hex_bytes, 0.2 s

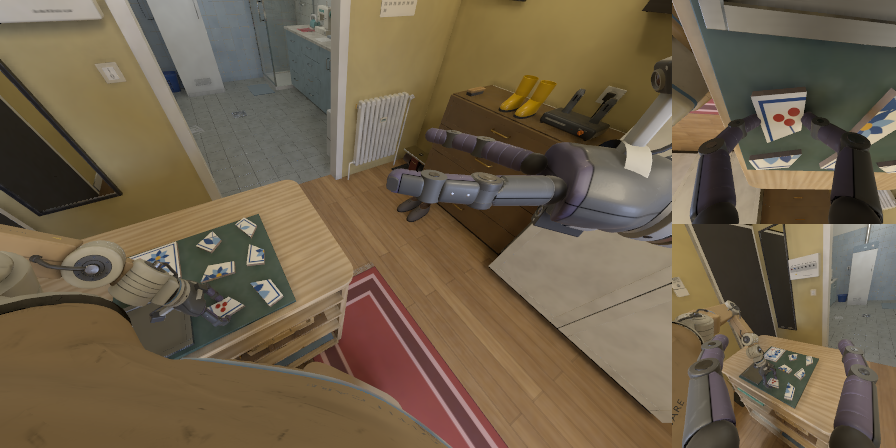R 88 114 189, -88 8 47, 48 20 85, 126, tips 0 -74 146, 0 74 147. L -299 620 232, 24 96 17, -58 0 81, 47, tips 0 28 145, 0 -35 146. Base. Camera 648, 2 75 66, 100 -2 0

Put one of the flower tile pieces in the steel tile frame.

8008028058008008000008008008008008008007DF808793800800800BFA800800800800800800800800800
